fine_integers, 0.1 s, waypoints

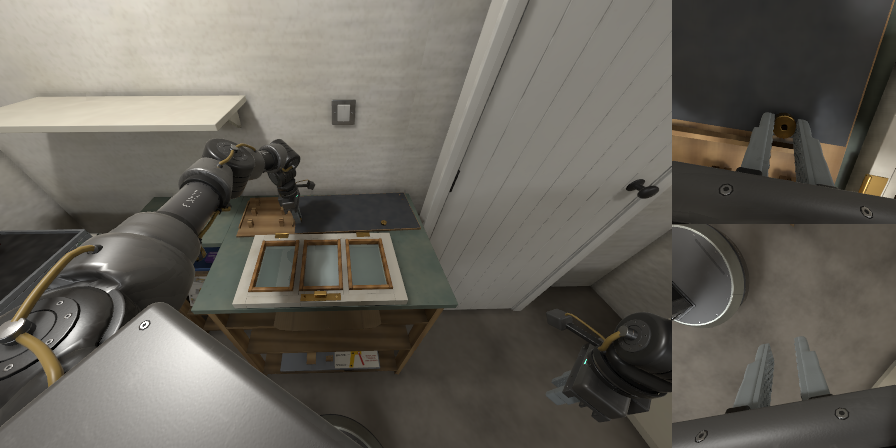R 405 -280 111, 0 0 -100, 92 -39 0, 22. L 641 496 27, 7 -13 -99, -87 -50 0, 20. Base. Head 29 43. Camera 123 40 622, 64 35 -68, 48 -88 0
40485,-27977,11084,26212,17293,17,2176,64089,49572,2652,26522,-15283,1979,1985,0,0,0,5003,7499

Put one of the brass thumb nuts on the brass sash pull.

40518,-27874,11039,26285,17146,57,2176,64093,49587,2685,26561,-15294,1874,23,42,0,1,4968,7499
